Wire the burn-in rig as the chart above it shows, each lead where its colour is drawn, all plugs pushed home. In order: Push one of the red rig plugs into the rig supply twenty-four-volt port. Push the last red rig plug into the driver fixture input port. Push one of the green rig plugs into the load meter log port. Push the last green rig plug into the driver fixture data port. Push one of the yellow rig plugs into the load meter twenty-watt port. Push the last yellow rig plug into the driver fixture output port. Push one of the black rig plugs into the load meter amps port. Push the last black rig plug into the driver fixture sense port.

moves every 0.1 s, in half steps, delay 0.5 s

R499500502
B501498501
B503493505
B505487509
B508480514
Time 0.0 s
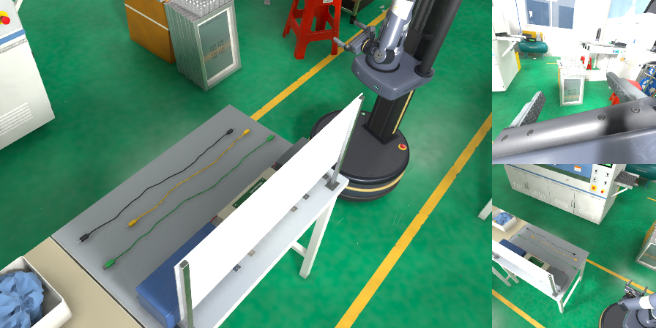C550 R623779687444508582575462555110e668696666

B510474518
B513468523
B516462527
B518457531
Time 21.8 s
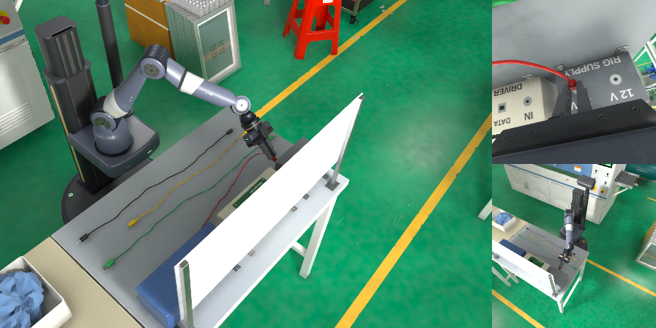C550 R543821532557565451565500576012e434747573

R507498492
R507498492
R507496492
R506498494
R506498494
R507500492
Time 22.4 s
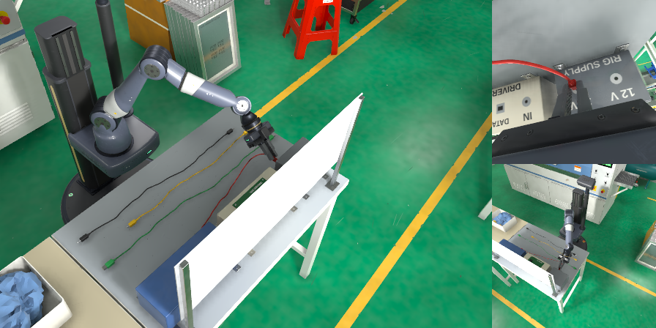C550 R545821531558565451565500576012e435748572

R508500490
R510500490
R511500488
R515500485
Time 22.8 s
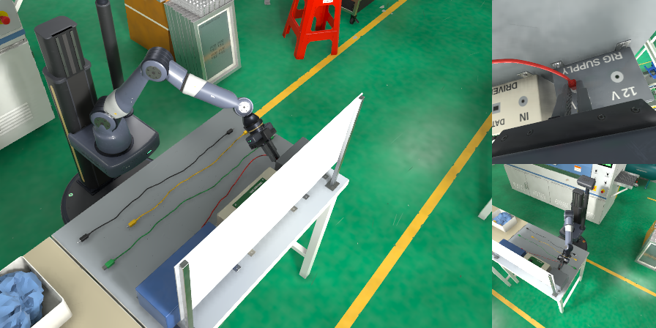C550 R546821530558565451565500576012e436749572

hold
R510500490
hold
hold
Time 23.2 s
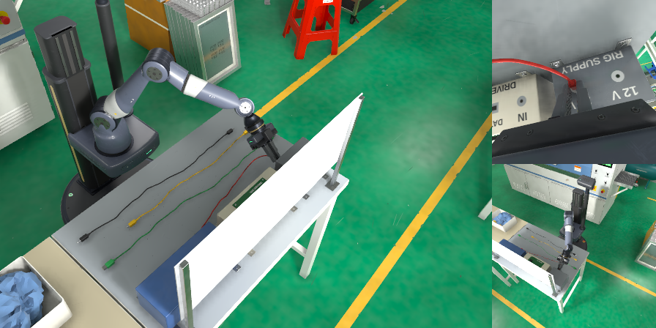C550 R547821529557566451565500576012e437750571

R504500493
R499500497
R496500500
R495500502
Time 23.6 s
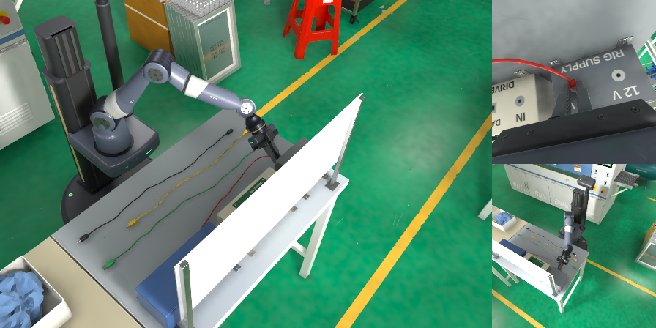C550 R548821529557566451565500576012e437751571

hold
hold
R498498499500500500500
hold
hold
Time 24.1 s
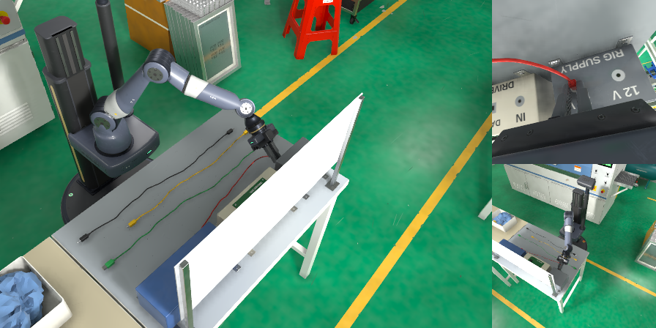C550 R548821529558565451565500576012e437750571

hold
R497498501500500500519
hold
hold
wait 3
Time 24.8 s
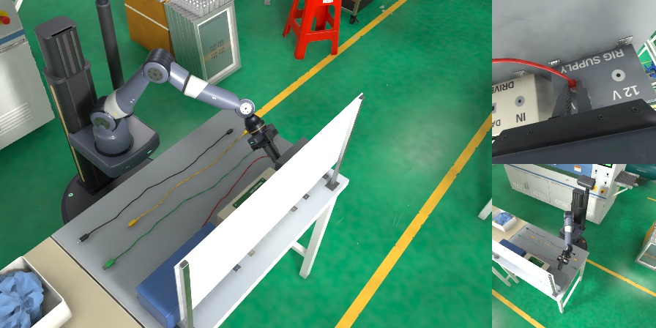C550 R548821529558565451565500576012e437750571

hold
hold
hold
hold
